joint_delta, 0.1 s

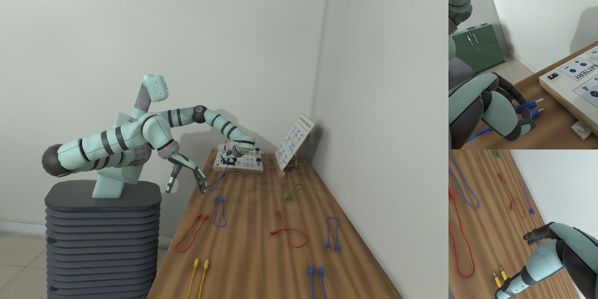R joints -62 56 99 122 132 -88 15, 244 -552 191, -1 -15 -99, 100 -1 -1, 81, tips 13 -10 103, 18 89 104, 3 90 105. L joints 126 21 -118 60 -114 144 -22, 566 121 66, 24 46 -85, 90 -43 2, 1, tips 14 -29 90, 15 -47 92, 6 -37 54. Torso joints 119. Base. Camera 96 -1482 543, 26 94 -23, 97 -25 7

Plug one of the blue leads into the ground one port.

R500501500501499501501500 L528582514485546509437499t502485492i503516490m500499498 B500500500
